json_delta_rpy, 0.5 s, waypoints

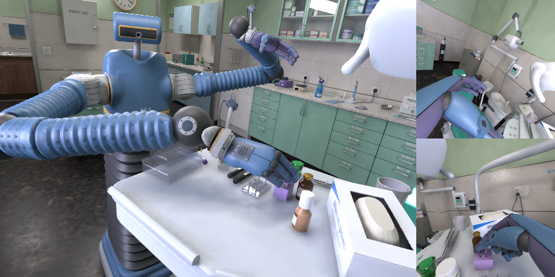R 940 -4 45, 20 78 -60, 97 -7 23, 0, tips 17 41 143, 15 53 142, 7 35 72, -10 36 57. L 582 318 282, 83 -37 -42, -36 -93 10, 116, tips 15 27 139, 23 -111 142, 6 -111 142, -11 -112 137. Camera 1226 -436 306, -75 55 -36, 56 82 8

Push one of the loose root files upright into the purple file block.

{"right": {"position": {"x": -2.4, "y": -0.3, "z": -2.2}, "rotation": {"roll": -1.1, "pitch": -3.3, "yaw": 0.0}, "thumb": {"thumb_x": -0.6, "thumb_y": 12.2, "thumb_z": -1.8}, "index": {"index_x": 2.4, "index_y": -14.1, "index_z": -5.8}, "middle": {"middle_x": 0.4, "middle_y": 0.2, "middle_z": -2.8}, "ring": {"ring_x": 0.5, "ring_y": -0.7, "ring_z": 0.4}}, "left": {"position": {"x": -0.2, "y": -0.1, "z": 0.1}, "rotation": {"roll": 0.1, "pitch": -0.1, "yaw": 0.0}}}
